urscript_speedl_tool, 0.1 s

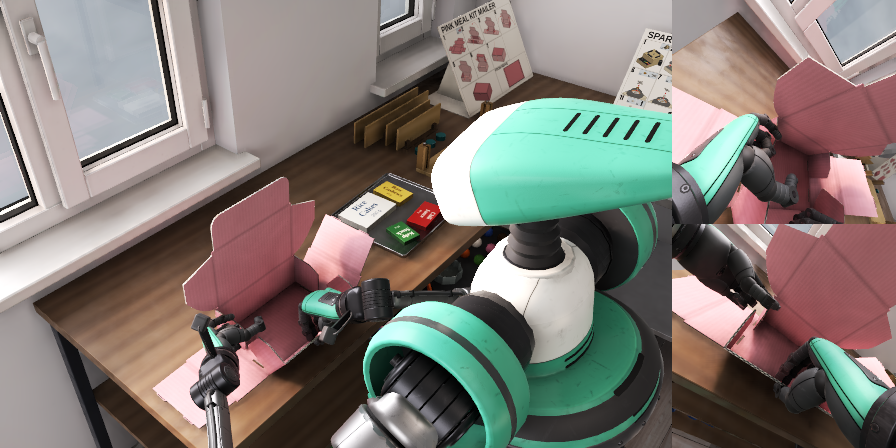R -52 950 896, -15 98 12, -75 -19 64, 1, tips 16 35 122, 20 50 123, 4 51 125, -13 49 122, -27 50 109. L -179 902 900, 56 16 81, 80 -37 -47, 38, tips 15 -11 113, 15 -84 114, 7 -44 74, -10 -40 66, -21 -39 60. Base. Camera 998, 0 60 80, 100 1 0

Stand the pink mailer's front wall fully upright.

speedl(in_tool([-0.002, 0.023, 0.006, 0.54, -0.02, 0.04]), a=5) # right
rq_move(255) # right
set_thumb([-0.001, 0.013, 0.002]) # right
set_index([-0.001, -0.016, -0.006]) # right
set_middle([0.002, -0.019, -0.004]) # right
set_ring([0.000, 0.000, 0.000]) # right
set_little([0.000, 0.000, 0.000]) # right
speedl(in_tool([0.000, 0.000, 0.000, 0.00, 0.00, 0.00]), a=5) # left
rq_move(123) # left
set_thumb([0.000, 0.000, 0.000]) # left
set_index([0.000, 0.000, 0.000]) # left
set_middle([0.000, 0.000, 0.000]) # left
set_ring([0.000, 0.000, 0.000]) # left
set_little([0.000, 0.000, 0.000]) # left
set_base([0.000, 0.000, 0.00])
